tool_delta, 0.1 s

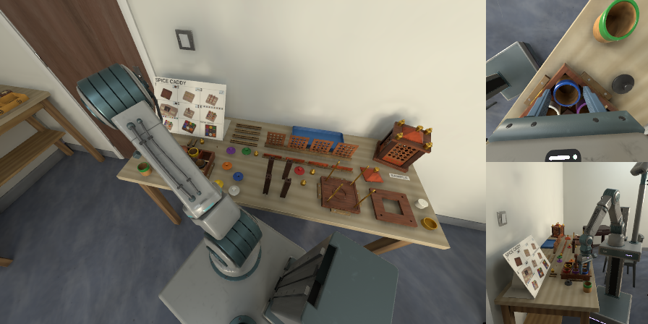R -348 685 500, 0 100 0, -53 0 85, 63. Base. Head -55 52. Camera 743, 0 79 62, 100 0 0

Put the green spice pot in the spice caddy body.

R505503473500500502500 B500500500
